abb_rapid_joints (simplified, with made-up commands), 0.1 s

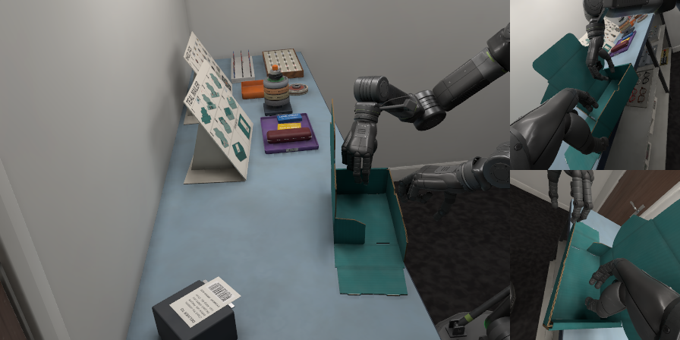R joints 41 17 -34 98 52 -88 -17, 473 -49 991, -1 -2 -100, 48 88 -2, 24, tips 15 28 124, 23 67 126, 7 66 125, -10 41 65, -22 40 58. L joints 13 38 -15 130 53 -69 -3, 393 142 1016, 20 -20 -96, -68 68 -29, 60, tips 15 -9 124, 24 -84 126, 6 -85 125, -10 -40 66, -21 -39 60. Torso joints 388. Base. Camera 747 1003 1617, 1 -88 -48, -100 4 -8
T_ROB_R: MoveAbsJ [41.5,17.5,-33.5,97.9,52.2,-87.5,-17.0], v10, fine, tool0;
T_ROB_R: g_MoveTo 23.8;
T_ROB_R: Set_thumb [15.3,27.6,124.4];
T_ROB_R: Set_index [23.2,66.7,125.6];
T_ROB_R: Set_middle [6.5,66.1,124.7];
T_ROB_R: Set_ring [-9.7,40.6,65.4];
T_ROB_R: Set_little [-21.8,40.5,57.9];
T_ROB_L: MoveAbsJ [13.1,38.3,-15.0,130.2,52.9,-69.2,-3.5], v10, fine, tool0;
T_ROB_L: g_MoveTo 60.5;
T_ROB_L: Set_thumb [15.0,-9.1,124.2];
T_ROB_L: Set_index [23.7,-84.3,125.6];
T_ROB_L: Set_middle [6.1,-84.8,125.1];
T_ROB_L: Set_ring [-9.6,-40.4,66.0];
T_ROB_L: Set_little [-21.3,-38.6,59.7];
Set_torso [388.4];
Set_base [0.0,0.0,0.0];

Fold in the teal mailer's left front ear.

T_ROB_R: MoveAbsJ [38.3,16.4,-35.7,95.5,47.1,-82.5,-15.7], v200, fine, tool0;
T_ROB_R: g_MoveTo 23.5;
T_ROB_R: Set_thumb [15.6,28.2,123.7];
T_ROB_R: Set_index [23.2,66.6,125.6];
T_ROB_R: Set_middle [6.5,66.1,124.0];
T_ROB_R: Set_ring [-9.7,40.5,65.4];
T_ROB_R: Set_little [-21.7,39.6,58.7];
T_ROB_L: MoveAbsJ [13.2,38.4,-15.1,130.2,53.0,-69.4,-3.5], v10, fine, tool0;
T_ROB_L: g_MoveTo 60.6;
T_ROB_L: Set_thumb [14.8,-9.5,124.2];
T_ROB_L: Set_index [23.7,-84.8,125.2];
T_ROB_L: Set_middle [6.1,-84.5,125.0];
T_ROB_L: Set_ring [-9.6,-40.3,65.8];
T_ROB_L: Set_little [-21.2,-38.5,59.2];
